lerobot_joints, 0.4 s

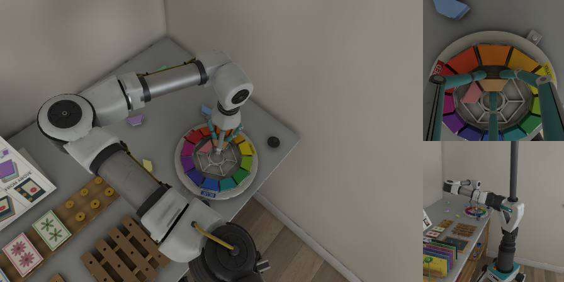R joints 117 50 78 119 -99 -86 69, -57 -549 30, 0 0 -100, -51 86 0, 32, tips 0 -22 200, 18 9 200, -21 12 200. Torso joints 195. Base. Camera 152 -188 818, -20 -42 -88, -95 30 7
{"j1.pos": 117.1, "j2.pos": 49.8, "j3.pos": 77.8, "j4.pos": 119.3, "j5.pos": -98.7, "j6.pos": -85.7, "j7.pos": 69.3, "grip.pos": 18, "thumb_x.pos": 0.0, "thumb_y.pos": -22.2, "thumb_z.pos": 199.8, "index_x.pos": 18.4, "index_y.pos": 8.8, "index_z.pos": 200.1, "middle_x.pos": -21.2, "middle_y.pos": 11.7, "middle_z.pos": 200.4, "t1.pos": 194.9, "forward.pos": 0.0, "left.pos": 0.0, "turn_left.pos": 0.0}

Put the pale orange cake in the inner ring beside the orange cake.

{"j1.pos": 117.2, "j2.pos": 49.9, "j3.pos": 77.7, "j4.pos": 119.3, "j5.pos": -98.6, "j6.pos": -85.8, "j7.pos": 69.2, "grip.pos": 20, "thumb_x.pos": 0.0, "thumb_y.pos": -23.6, "thumb_z.pos": 200.5, "index_x.pos": 20.3, "index_y.pos": 10.0, "index_z.pos": 200.1, "middle_x.pos": -23.5, "middle_y.pos": 13.1, "middle_z.pos": 200.5, "t1.pos": 194.8, "forward.pos": 0.0, "left.pos": 0.0, "turn_left.pos": 0.0}
